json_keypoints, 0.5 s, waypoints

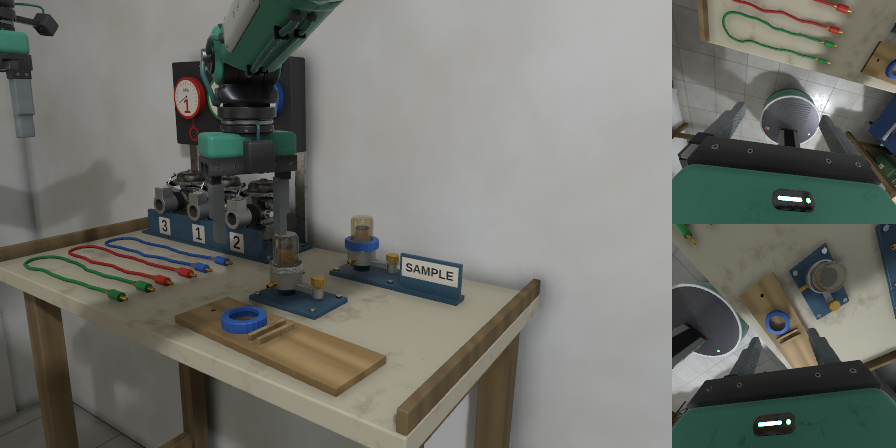R 628 -181 132, 0 0 -100, 88 -47 0, 70. L 511 156 253, -1 -1 -100, 0 -100 1, 110. Camera 139 -613 296, 82 51 -24, 53 -85 0
{"right": {"points": [628.5, -181.2, 251.7, 588.3, -160.0, 131.9, 667.6, -202.4, 131.5]}, "left": {"points": [512.2, 156.9, 373.2, 511.1, 91.1, 253.6, 511.1, 221.1, 252.7]}}

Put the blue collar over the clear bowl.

{"right": {"points": [608.1, -185.5, 185.1, 562.9, -176.2, 65.6, 650.9, -195.0, 64.7]}, "left": {"points": [512.8, 156.5, 373.0, 511.8, 90.8, 253.4, 511.8, 220.8, 252.6]}}
